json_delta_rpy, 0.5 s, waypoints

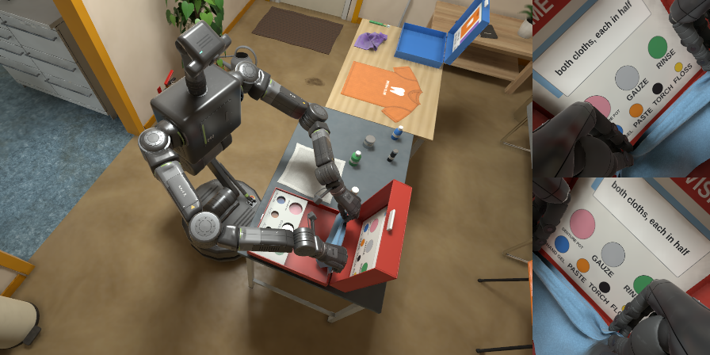R 690 -63 898, 14 9 -99, 85 49 17, 0, tips 15 35 125, 21 49 125, 4 51 126, -12 47 122, -27 49 109. L 640 107 897, 17 1 -99, -98 -3 -17, 0, tips 15 -40 126, 21 -53 126, 4 -52 126, -12 -47 122, -28 -49 109. Base. Camera 657 -475 1949, -30 43 -85, 78 62 3

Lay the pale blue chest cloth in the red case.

{"right": {"position": {"x": -75.2, "y": -21.7, "z": -69.6}, "rotation": {"roll": 7.2, "pitch": -12.5, "yaw": -0.9}, "thumb": {"thumb_x": 0.7, "thumb_y": 12.9, "thumb_z": -4.0}, "index": {"index_x": -1.3, "index_y": -4.9, "index_z": -1.5}, "middle": {"middle_x": 0.2, "middle_y": -3.1, "middle_z": -1.5}, "ring": {"ring_x": 0.0, "ring_y": 0.3, "ring_z": -0.1}, "little": {"little_x": 0.1, "little_y": 0.7, "little_z": 0.0}}, "left": {"position": {"x": -75.2, "y": -21.5, "z": -69.7}, "rotation": {"roll": 0.5, "pitch": -14.3, "yaw": -0.1}, "thumb": {"thumb_x": 0.4, "thumb_y": -14.5, "thumb_z": -4.7}, "index": {"index_x": -1.0, "index_y": 8.9, "index_z": -3.2}, "middle": {"middle_x": 0.6, "middle_y": 4.0, "middle_z": -2.0}, "ring": {"ring_x": 0.0, "ring_y": -0.7, "ring_z": 0.0}, "little": {"little_x": 0.1, "little_y": -0.3, "little_z": 0.0}}}
